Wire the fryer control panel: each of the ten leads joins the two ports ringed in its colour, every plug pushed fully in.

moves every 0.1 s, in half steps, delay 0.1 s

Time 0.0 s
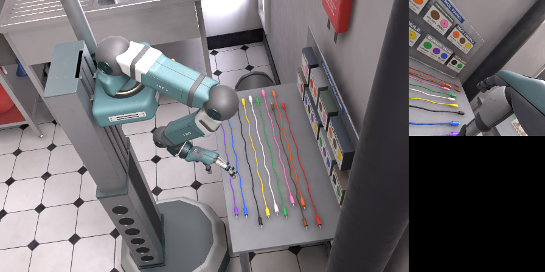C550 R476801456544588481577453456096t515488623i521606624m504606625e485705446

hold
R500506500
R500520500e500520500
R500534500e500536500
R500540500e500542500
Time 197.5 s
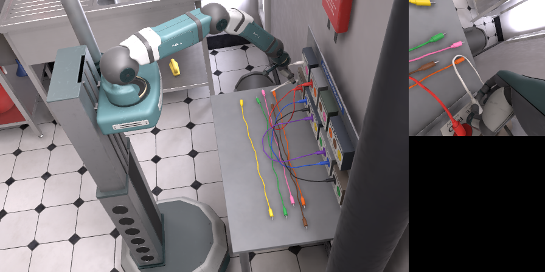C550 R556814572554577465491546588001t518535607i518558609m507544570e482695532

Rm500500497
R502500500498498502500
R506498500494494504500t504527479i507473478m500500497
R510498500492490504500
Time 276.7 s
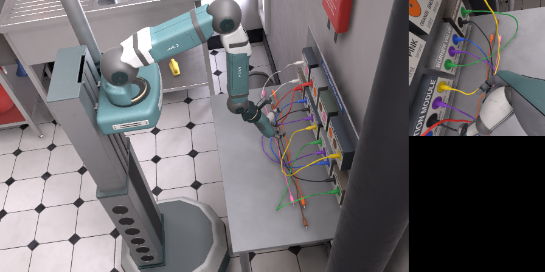C550 R532801508562547562513572432045t515505622i515587623m506544574e492669497

R440506540474452494500t501511487i501491489
R448512548476452492500t501512493i501490498
R456514554476452492500t501509498i502488500
R464518558476450492500t500506499i500498499
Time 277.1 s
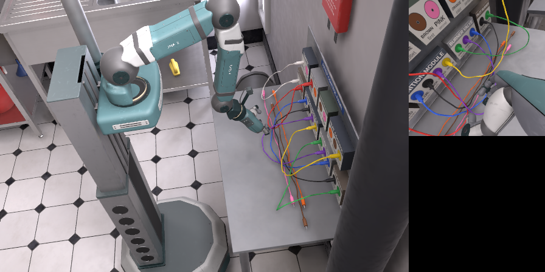C550 R516803518538559571546554430021t517521607i517571608m506544574e490671505

R468522560476450492500t501510496i502492495m500500498
R474524564478450490500t500504500i500496500m501500500
R478524568478452490500t500501499i501493499m500500499
R480526570478452490500t501510496i502485494m500500498
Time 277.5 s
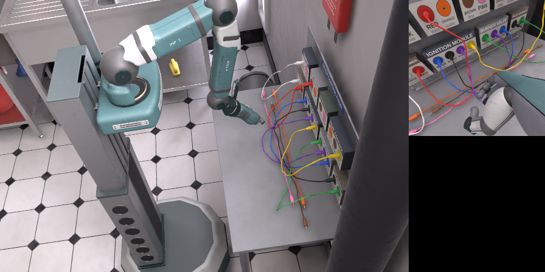C550 R510807529519569570571540442009t517530605i518564605m506544573e489674512

R482528572478450488500t500500501i500500501m500500501
R484532574480450488500t501508498i501495499m500500499
R488532576480452486500t500496503i498509505m500500502
R490534578480452486500t500496502i499506503
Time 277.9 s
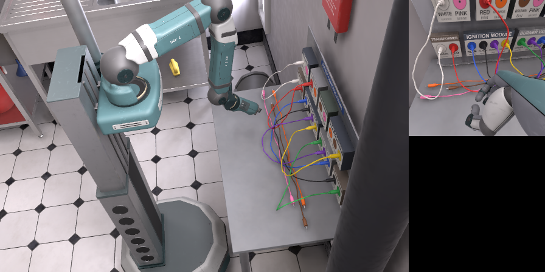C550 R505815546498580559593523471000t518535604i519557605m506544573e484681526

R492536580480452486500
R494536582480450484500
R494538584480450484500
R496538584482452482500
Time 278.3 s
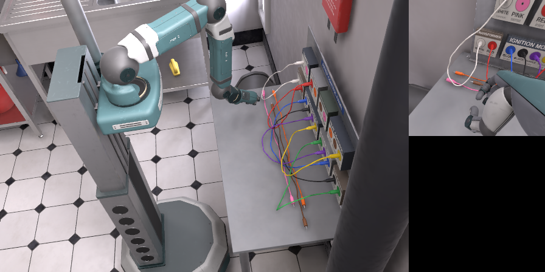C550 R504823561489588545599512501008t518530607i518563608m506543574e480686533

R496538582482454482500
R496532572484460486500
R496524556490470488500
R498512530496484492500
